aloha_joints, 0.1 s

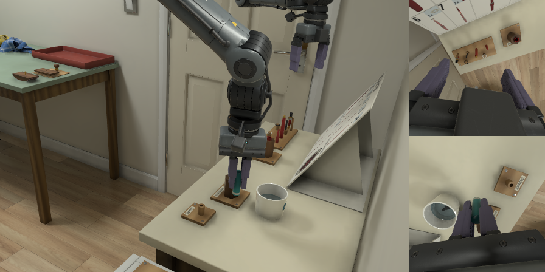R joints 57 22 -103 68 -54 -19 -15, 440 -151 96, 0 0 -100, -51 -86 0, 15. L joints -40 5 -3 140 8 -100 -2, 205 246 273, 0 0 -100, 0 -100 0, 94. Torso joints 787. Base. Camera 992 -581 518, -78 47 -41, 50 87 6
[-0.705, 0.079, -0.059, 2.447, 0.134, -1.740, -0.036, 1.00, 0.990, 0.386, -1.801, 1.192, -0.946, -0.336, -0.268, 0.16, 0.787, 0.000, 0.000, 0.000]

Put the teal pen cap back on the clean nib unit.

[-0.705, 0.080, -0.059, 2.447, 0.133, -1.740, -0.035, 1.00, 1.086, 0.407, -1.897, 1.294, -0.947, -0.293, -0.590, 0.00, 0.787, 0.000, 0.000, 0.000]
